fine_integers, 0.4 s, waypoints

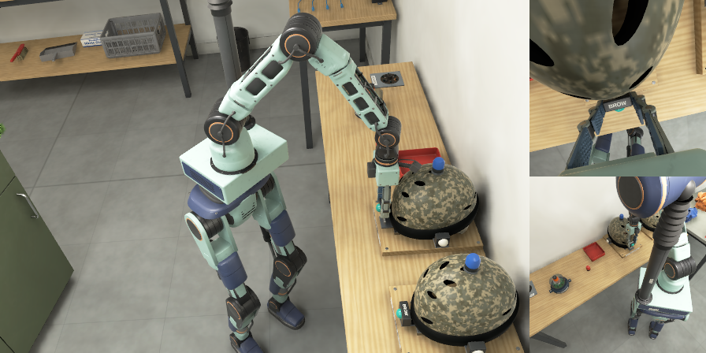R 417 239 109, -1 -1 -100, 71 -71 0, 54. Base. Camera 1051 -683 1290, -58 45 -68, 69 71 -12
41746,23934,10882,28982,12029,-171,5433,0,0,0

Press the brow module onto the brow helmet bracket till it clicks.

42175,23875,10248,28981,12033,-170,4539,0,0,-1
